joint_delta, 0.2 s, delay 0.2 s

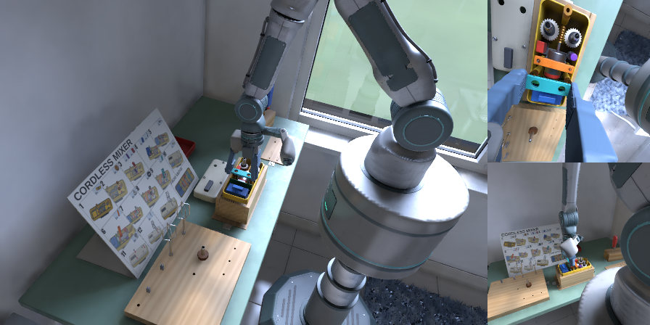R joints 3 39 128 3 20 -88, 405 -15 929, -13 2 -99, -98 13 14, 67. Torso joints 319. Base. Camera 351 767 1661, 8 -75 -66, -97 -20 10

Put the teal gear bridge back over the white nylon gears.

R586500503456497457496 B500500500
